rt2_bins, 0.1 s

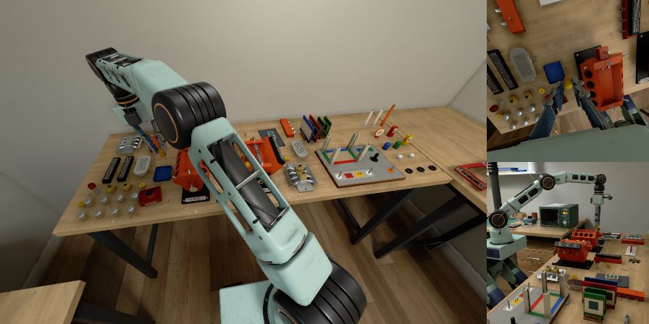R 551 350 956, -1 -13 -99, 0 -99 13, 22. Base. Camera 0 123 1393, 70 -11 -71, -15 -99 0

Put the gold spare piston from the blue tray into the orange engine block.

0 123 111 137 116 128 128 228 128 128 128
